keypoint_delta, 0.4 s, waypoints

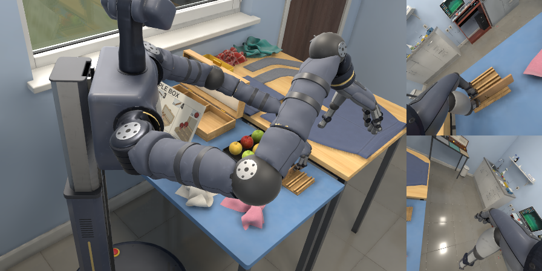R 381 525 777, 0 100 0, 100 0 9, 96, tips 15 -12 123, 21 106 124, 4 106 125, -13 107 122, -28 104 102. L 436 1017 1184, 0 100 0, -69 0 72, 0, tips 15 -40 124, 21 -53 126, 8 -53 125, -10 -41 57, -21 -40 52. Base. Camera 1061, 4 60 80, 100 -7 0

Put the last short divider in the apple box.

R499500499 L500462500t504474487i499514494m497513493r499498499l500500500
